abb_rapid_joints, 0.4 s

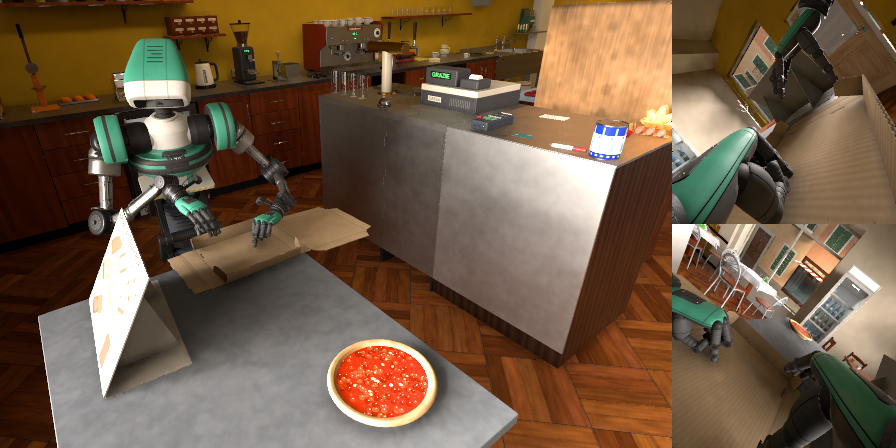R joints 30 17 -39 124 5 -74 25, 500 13 875, 32 14 -94, 86 38 35, 96, tips 16 -12 123, 21 103 125, 4 107 125, -13 107 121, -28 104 102. L joints 10 40 -10 104 98 -42 -63, 519 165 790, 35 -47 -81, -49 64 -59, 0, tips 21 -44 80, 17 -50 125, 6 -44 74, -10 -40 66, -22 -39 59. Torso joints 196. Base. Camera 1814 -182 1532, -79 41 -46, 47 88 -3
T_ROB_R: MoveAbsJ [30.4,16.7,-38.8,124.4,5.4,-74.4,25.2], vmax, fine, tool0;
T_ROB_R: g_MoveTo 96.0;
T_ROB_R: Set_thumb [15.6,-11.9,123.0];
T_ROB_R: Set_index [20.7,103.4,125.0];
T_ROB_R: Set_middle [3.9,106.6,125.2];
T_ROB_R: Set_ring [-12.9,107.2,121.4];
T_ROB_R: Set_little [-28.1,104.4,102.2];
T_ROB_L: MoveAbsJ [10.4,40.4,-9.6,103.9,98.4,-42.0,-62.6], vmax, fine, tool0;
T_ROB_L: g_MoveTo 0.0;
T_ROB_L: Set_thumb [21.3,-44.0,80.2];
T_ROB_L: Set_index [17.0,-49.9,125.1];
T_ROB_L: Set_middle [5.8,-43.8,74.4];
T_ROB_L: Set_ring [-9.8,-39.9,66.5];
T_ROB_L: Set_little [-22.1,-39.1,59.3];
Set_torso [195.8];
Set_base [0.0,0.0,0.0];

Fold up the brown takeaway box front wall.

T_ROB_R: MoveAbsJ [22.6,14.4,-29.8,126.3,11.2,-68.5,11.7], vmax, fine, tool0;
T_ROB_R: Set_thumb [15.5,-12.2,123.5];
T_ROB_R: Set_index [21.1,105.3,124.4];
T_ROB_R: Set_middle [4.0,106.3,125.9];
T_ROB_R: Set_ring [-12.6,106.7,121.6];
T_ROB_L: MoveAbsJ [11.0,39.8,-10.6,102.6,97.8,-42.0,-63.1], vmax, fine, tool0;
T_ROB_L: Set_thumb [22.1,-44.1,80.6];
T_ROB_L: Set_index [16.7,-53.5,125.3];
T_ROB_L: Set_middle [5.8,-43.8,74.3];
T_ROB_L: Set_ring [-9.8,-39.9,66.4];
T_ROB_L: Set_little [-21.7,-38.8,59.5];
